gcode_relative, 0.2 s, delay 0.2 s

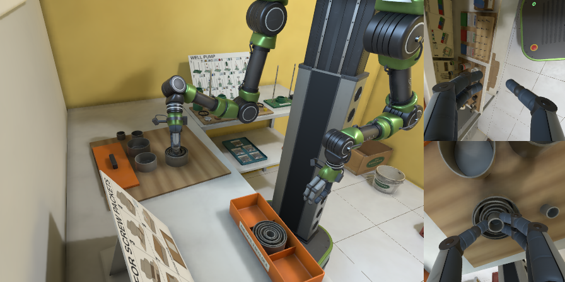R 466 -302 876, 0 0 -100, -59 -81 0, 17, tips 0 -17 144, 12 17 146, -12 17 146. L 218 183 779, 44 -12 -89, -86 22 -46, 40, tips 0 29 145, 12 -28 147, -12 -28 147. Base. Camera 1026 439 1450, -62 -60 -51, -71 70 4

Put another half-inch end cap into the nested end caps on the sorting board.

T1 G91 G1 X0.0 Y0.0 Z0.0 A0.0 B0.0 C0.0 S21.9
T1 M100 (thumb) 0.0 -5.8 1.2
T1 M100 (index) 0.0 5.3 0.9
T1 M100 (middle) 0.0 5.3 0.9
T2 G91 G1 X0.0 Y0.0 Z0.0 A0.0 B0.0 C0.0 S39.4
